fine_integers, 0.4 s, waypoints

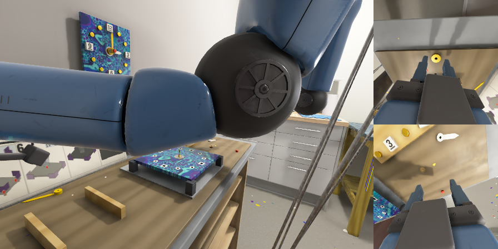R 397 -317 950, 0 0 -100, -30 -95 0, 70. L 460 450 896, 0 0 -100, 98 -22 0, 40. Base. Camera 145 461 1136, 49 -85 -21, -86 -51 5
39722,-31659,94980,31047,-4793,75,6953,45967,44969,89638,24491,19638,-23,4025,0,0,0

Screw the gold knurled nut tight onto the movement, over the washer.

39688,-31730,94970,31051,-4794,77,6953,46029,45152,89248,24495,19636,11,4025,-1,-6,-3
